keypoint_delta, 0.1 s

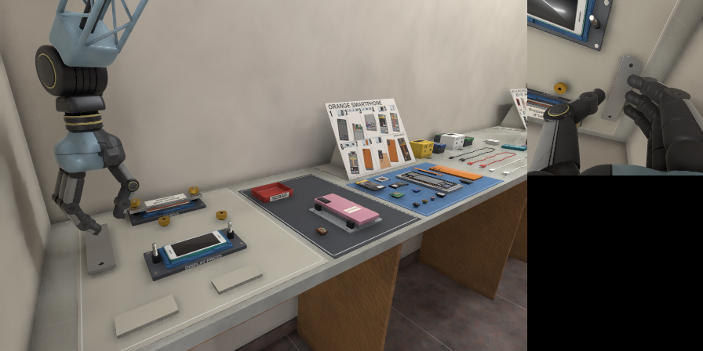R -333 265 523, 0 100 -1, -67 0 -75, 34, tips 0 -30 176, 30 28 178, 0 28 178, -30 28 178. Base. Camera 358, 0 33 94, 100 1 0

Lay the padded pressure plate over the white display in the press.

R472521500511499494488499507t500500500i500500500m500500500r500500500 B500500500
